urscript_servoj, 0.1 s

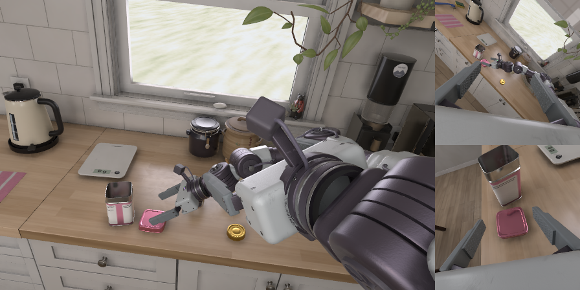R joints 30 70 -45 97 -21 -25 -95, 612 -449 67, 79 1 -61, 1 -100 0, 98. L joints 113 27 -59 131 -60 -6 -20, 399 -109 497, 34 -85 -41, -83 -48 30, 104. Torso joints 825. Camera 435 208 712, 3 -85 -52, -99 -9 9
servoj([0.5226, 1.2197, -0.7926, 1.7007, -0.3752, -0.4386, -1.6649]) # right
rq_move(14) # right
servoj([1.9664, 0.4717, -1.0283, 2.2791, -1.0481, -0.1060, -0.3408]) # left
rq_move(0) # left
set_torso([0.825])

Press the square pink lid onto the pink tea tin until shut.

servoj([0.5209, 1.1760, -0.8057, 1.6403, -0.3448, -0.4224, -1.7090]) # right
servoj([1.9659, 0.4711, -1.0288, 2.2777, -1.0480, -0.1060, -0.3417]) # left
